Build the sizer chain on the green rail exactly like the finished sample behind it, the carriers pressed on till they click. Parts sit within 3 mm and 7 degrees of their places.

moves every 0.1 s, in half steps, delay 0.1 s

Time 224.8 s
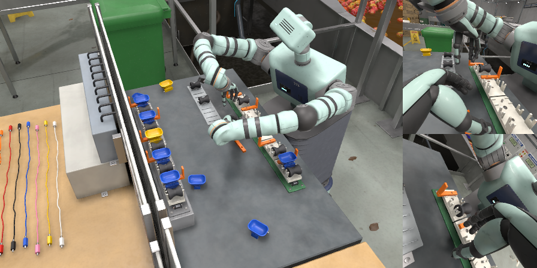C543 R518730553501600500561500580068t512499605i519581607m503579607e502685605 L535732514569564535545500411053t512493604i518426606m504429606e586696482

R409510546499452502500e522450516 L477504558497500520500t500495500i500510500m500505500e487492519
R408510547501452503500e523452513 L466506575497500526500t500496500i500504500m500503500
R408508547501450503500e519462511 L461504584497500531500t500499500
R411510546499450502500 L460506586497500531500t501494499i500503499m500503499
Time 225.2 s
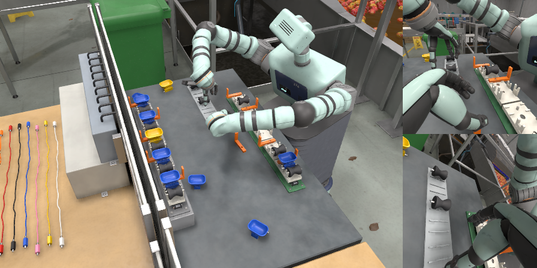C543 R498733563501600500528500596075t512494604i517581607m503584606e506675609 L527734529556576533544506410040t512487605i518434606m504435606e583693486

R410510544499450502500 L461506584497498531500t501500500i500502500m500501500
R410510544501450503500 L460508586497498531500t500496500i500505500m500502500
R410510544501450504500 L460508586497500531500t500501500i500499500m500499500
R409510546499452504500e485514535 L460508586499500532500i500499500
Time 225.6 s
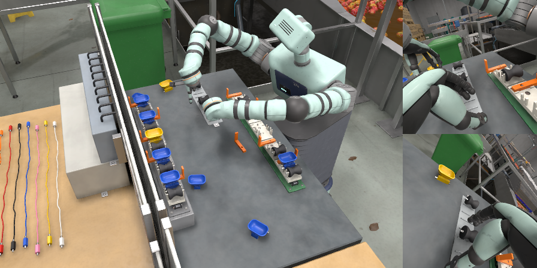C543 R481736571501600500496500600075t512494604i517581607m503584606e506673615 L518737545540586531542512410034t513484604i518438605m504437605e578693493

R409512546499452502500e483520536 L461508584498498533500
R410512544499450502500e485520535 L461508584498498533500
R410510544499450502500 L461508584499500532500
R410510544501450504500 L461508584499500532500
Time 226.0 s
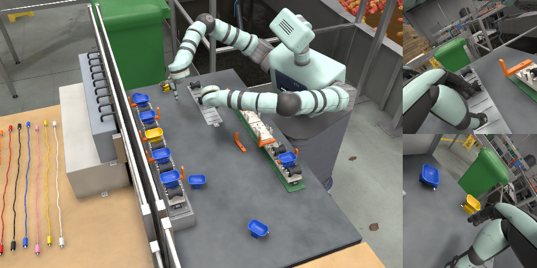C543 R458739582502600500456501590075t512494604i517581607m503584606e503677625 L507739566517594529538521410037t513485604i518436605m504436605e572695501

R410510544499450504500 L461508584501498532500
R410510544499452502500 L461508584501498532500
R410508544499452504500 L468510571500500530500
R410510542499450504500 L479514552501500522500
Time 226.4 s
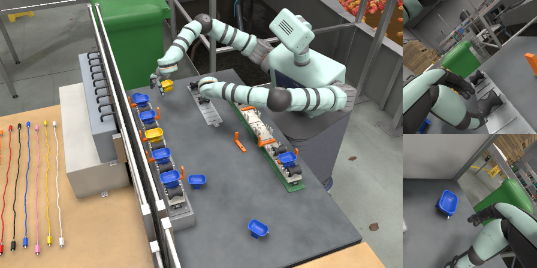C543 R437742592501600500427501568075t512494604i517581607m503584606e501682634 L498742583495596529532529410037t513485604i518436605m504436605e567698512

R421508537499456502500 L490514528500498513500
R438504529499466502500 L497506509
R464500517499478504500 L502498501501500503500
R486498508
